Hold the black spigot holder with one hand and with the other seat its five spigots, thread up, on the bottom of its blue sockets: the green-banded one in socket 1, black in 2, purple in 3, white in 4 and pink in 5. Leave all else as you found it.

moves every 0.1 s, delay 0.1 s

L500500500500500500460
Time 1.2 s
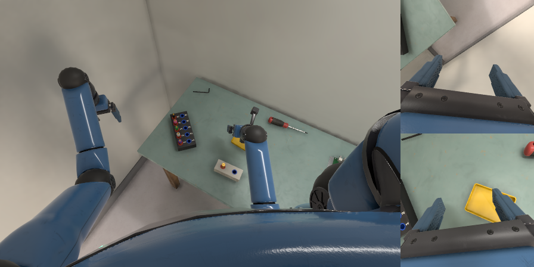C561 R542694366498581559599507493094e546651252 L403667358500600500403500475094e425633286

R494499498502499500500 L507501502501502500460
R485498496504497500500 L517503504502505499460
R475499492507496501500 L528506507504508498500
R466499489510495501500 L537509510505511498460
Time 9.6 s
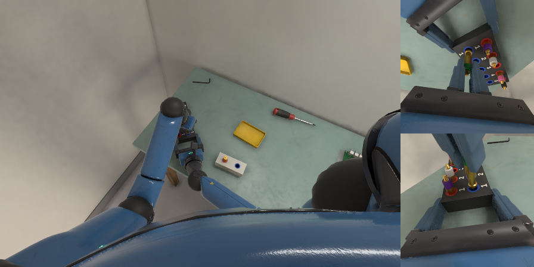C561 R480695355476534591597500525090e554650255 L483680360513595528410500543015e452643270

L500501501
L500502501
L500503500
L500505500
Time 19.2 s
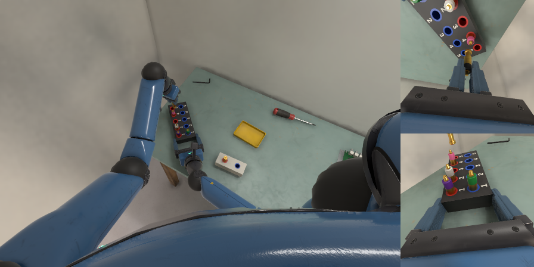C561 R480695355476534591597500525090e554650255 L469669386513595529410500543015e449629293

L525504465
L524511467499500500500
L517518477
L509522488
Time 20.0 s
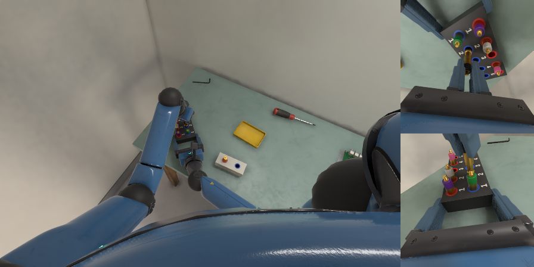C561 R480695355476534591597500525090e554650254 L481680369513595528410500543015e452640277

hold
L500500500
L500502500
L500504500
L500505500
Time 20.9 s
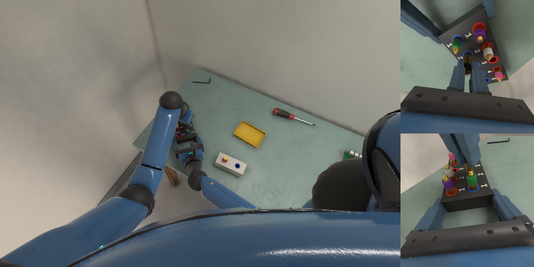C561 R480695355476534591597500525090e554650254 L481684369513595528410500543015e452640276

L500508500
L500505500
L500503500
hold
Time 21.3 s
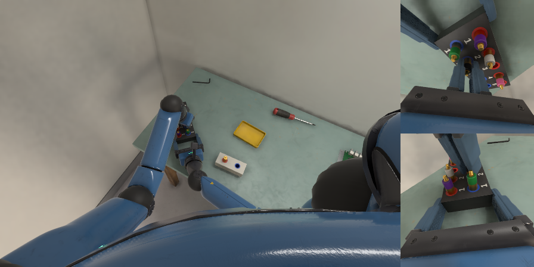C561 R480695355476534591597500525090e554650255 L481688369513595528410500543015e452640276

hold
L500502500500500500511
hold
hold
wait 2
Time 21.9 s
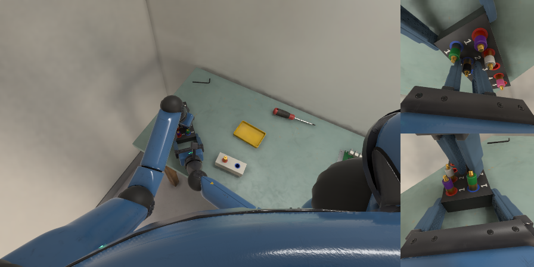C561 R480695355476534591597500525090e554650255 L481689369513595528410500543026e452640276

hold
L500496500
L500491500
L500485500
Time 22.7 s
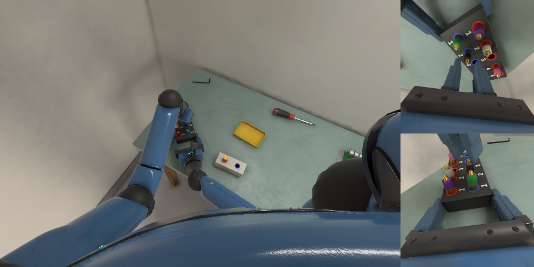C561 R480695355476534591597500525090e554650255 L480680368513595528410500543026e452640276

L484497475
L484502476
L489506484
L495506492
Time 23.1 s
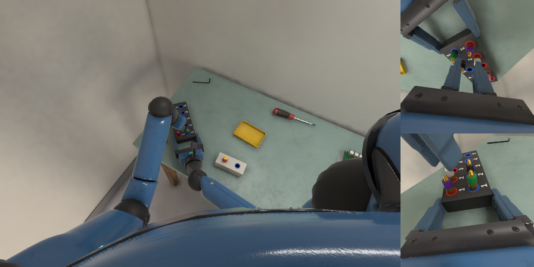C561 R480695355476534591597500525090e554650255 L474678359513595529410500543026e449644268

hold
L500501499
hold
L500500500
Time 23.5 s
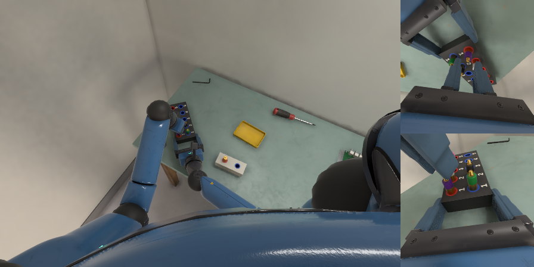C561 R480695355476534591597500525090e554650254 L473680357513595528410500543026e448645266

L500505500
L500514500
L500518500
L499517500
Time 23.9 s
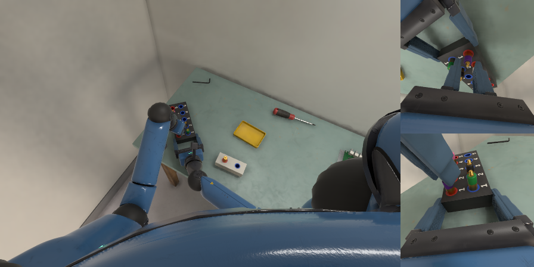C561 R480695355476534591597500525090e554650255 L473684357513595528410500543026e448646265

L500512500500500500487
L500506500
hold
hold
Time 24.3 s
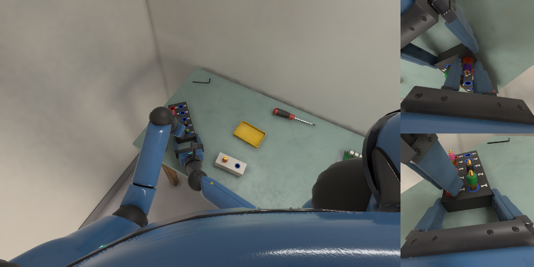C561 R480695355476534591597500525090e554650255 L473689357513595528410500543022e448646264

L500500500500500500493
hold
L500498500
L500493500
L500487500
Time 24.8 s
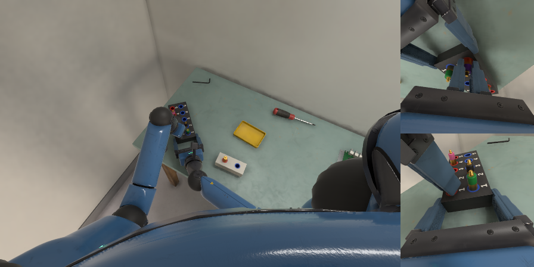C561 R480695355476534591597500525090e554650255 L473688357513595528410500543015e448646264

L500481500
L500476500
L501474501
L502474505
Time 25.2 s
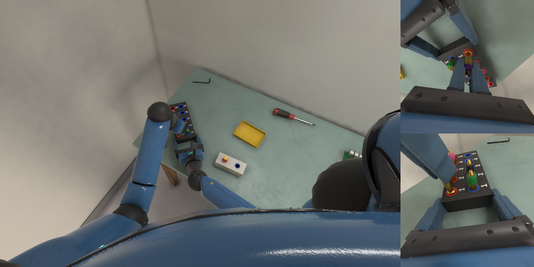C561 R480695355476534591597500525090e554650255 L473680357513595528410500543015e448645266

L504478519
L508484532
L510494538
L510503538
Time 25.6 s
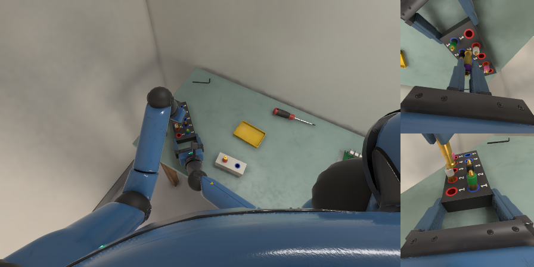C561 R480695355476534591597500525090e554650255 L475671365513595528410500543015e450641275

L507512528
L504518516
L501518507
L500513502
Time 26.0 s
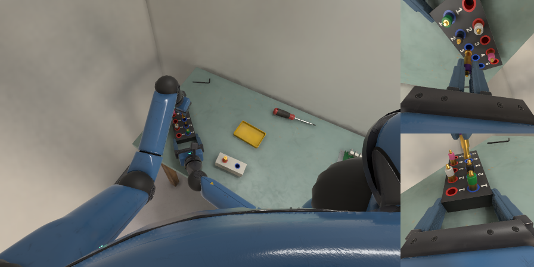C561 R480695355476534591597500525090e554650254 L478676378513595527410500543015e453635285

L500507499
hold
L500500500
hold
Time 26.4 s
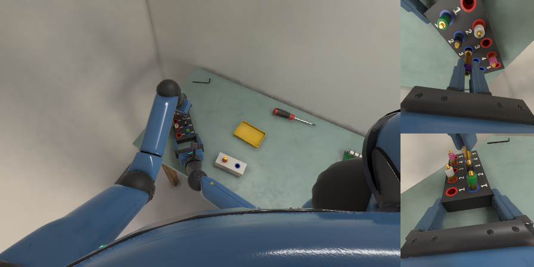C561 R480695355476534591597500525090e554650255 L478680378513595528410500543015e453635285

hold
L500501500
L500502500
L500504500
L500506500
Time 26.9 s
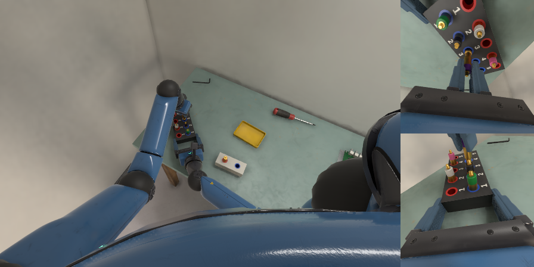C561 R480695355476534591597500525090e554650255 L478680378513595528410500543015e453635285

L500509500
L500512500
L500512500
L500511500
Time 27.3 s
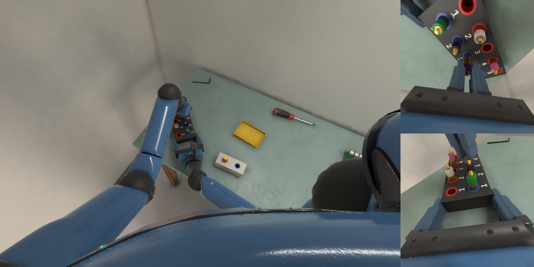C561 R480695355476534591597500525090e554650255 L478685378513595528410500543015e452635284

L500508500
L500506500
hold
hold
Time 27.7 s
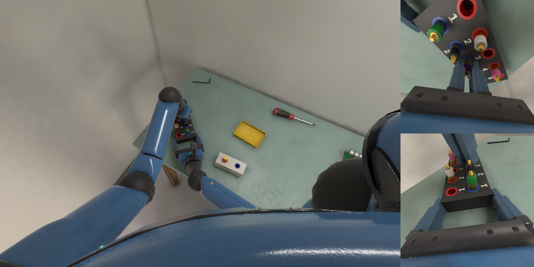C561 R480695355476534591597500525090e554650255 L478689378513595528410500543015e452636284

L500500500
hold
L500500500500500500511
hold
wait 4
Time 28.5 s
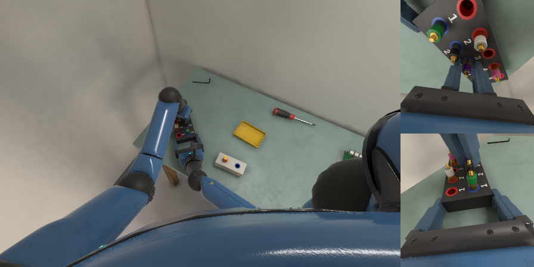C561 R480695355476534591597500525090e554650255 L478689378513595528410500543026e452636284

L500499500
L500494500
L500488500
L500483500
L499480499
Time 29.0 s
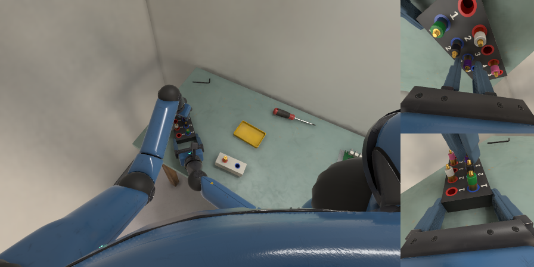C561 R480695355476534591597500525090e554650255 L478685378513595528410500543026e452635284

L496482494
L492487487
L486493479
L483499474
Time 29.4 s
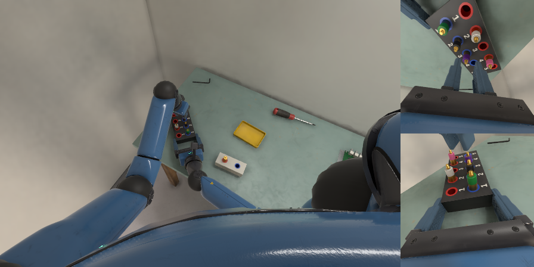C561 R480695355476534591597500525090e554650255 L476678374513595528410500543026e451637282

L487505479
L493507488
L497505495
hold
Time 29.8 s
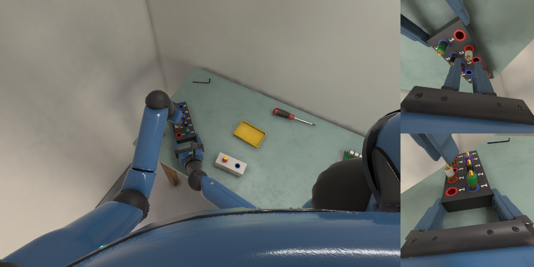C561 R480695355476534591597500525090e554650255 L471680367513595528410500543026e448642274

hold
hold
L500509500
L499518500
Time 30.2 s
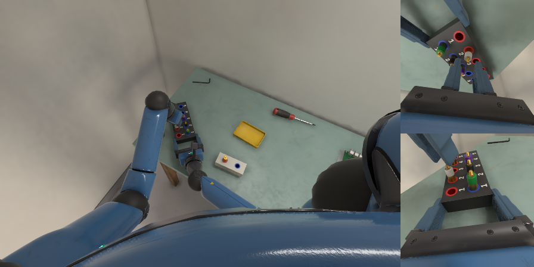C561 R480695355476534591597500525090e554650255 L471680367513595528410500543026e448642274

L499519500
L500514500501500500487
L501508500
L500504500500500500500
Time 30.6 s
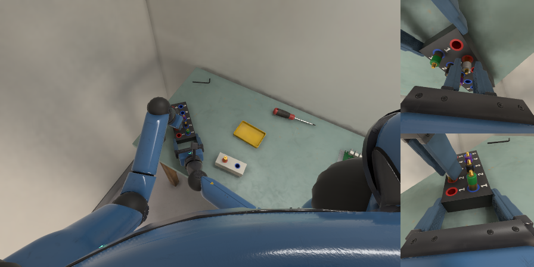C561 R480695355476534591597500525090e554650254 L471688366513595528410500543026e448643272

hold
L500500500
L500500500500500500492
hold
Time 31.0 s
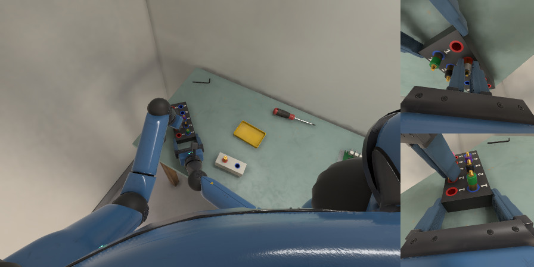C561 R480695355476534591597500525090e554650255 L471688366513595528410500543015e448643272

L500499500
L500494500
L500487500
L500480500
L500476500
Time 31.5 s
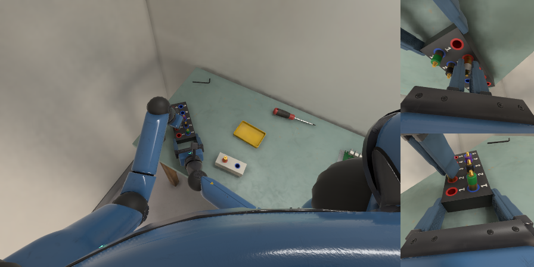C561 R480695355476534591597500525090e554650254 L471686366513595528410500543015e448643272

L500474501
L501474505
L505478519
L508484532
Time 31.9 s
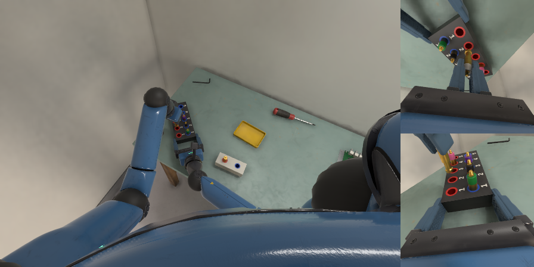C561 R480695355476534591597500525090e554650255 L471675367513595528410500543015e449641275

L510493539
L510503538
L507512528
L504518516
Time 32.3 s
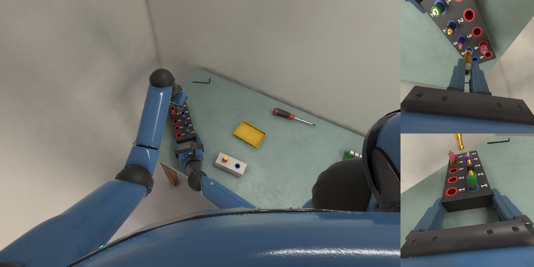C561 R480695355476534591597500525090e554650254 L475672383513595528410500543015e452632290

L502517507
L500514501
L500507500
hold
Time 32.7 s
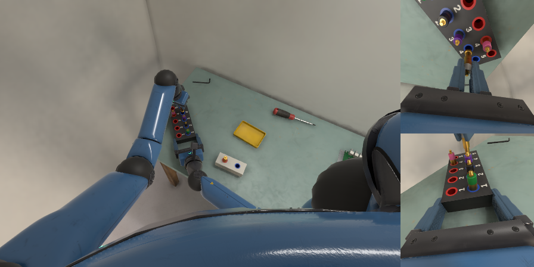C561 R480695355476534591597500525090e554650255 L476679388513595528410500543015e453629293

L500500500
hold
hold
L500501499
L500502499
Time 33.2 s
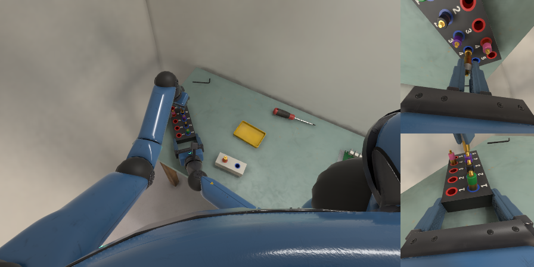C561 R480695355476534591597500525090e554650255 L476680388513595528410500543015e452629293

L500504500
L500506500
L500508500
L500511500
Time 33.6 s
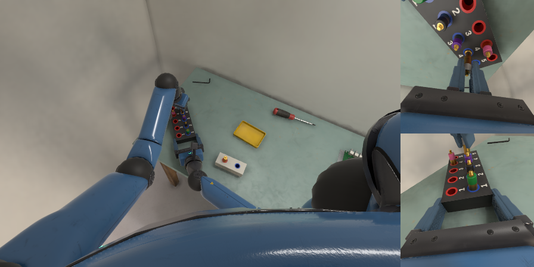C561 R480695355476534591597500525090e554650255 L476682387513595528410500543015e452629293

L500513500
L500511500
L500508500
L500506500
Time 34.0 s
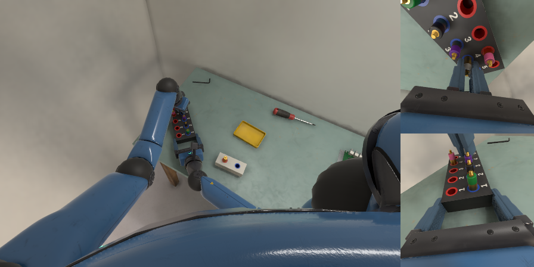C561 R480695355476534591597500525090e554650255 L476687387513595528410500543015e452629292

hold
hold
L500501500500500500511
hold
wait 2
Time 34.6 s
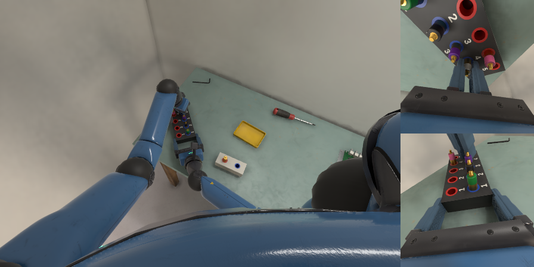C561 R480695355476534591597500525090e554650255 L476688388513595528410500543015e452629293

L500500500
hold
L500499500
L500494500
L500488500
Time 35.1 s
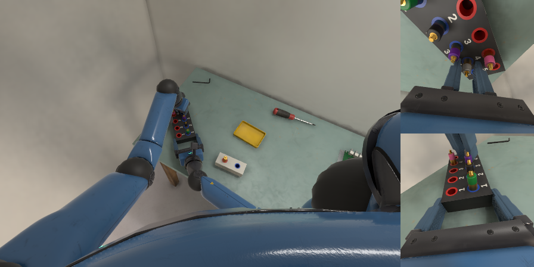C561 R480695355476534591597500525090e554650255 L476689388513595528410500543026e452629293

L500482500
L499480499
L495482498
L489487497
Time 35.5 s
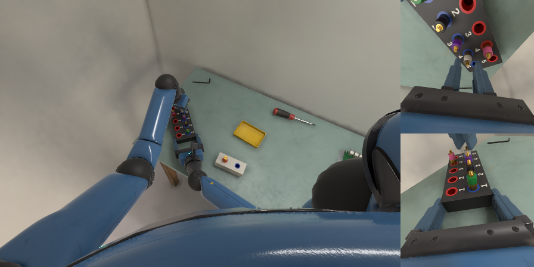C561 R480695355476534591597500525090e554650255 L476681387513595528410500543026e452629292

L482494496
L477499494
L482503495
L490507497
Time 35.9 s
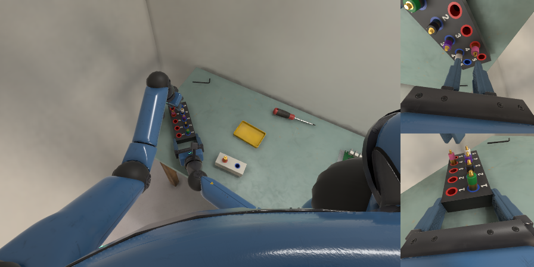C561 R480695355476534591597500525090e554650255 L468678385513595528410500543026e449632290

hold
hold
hold
L500500500
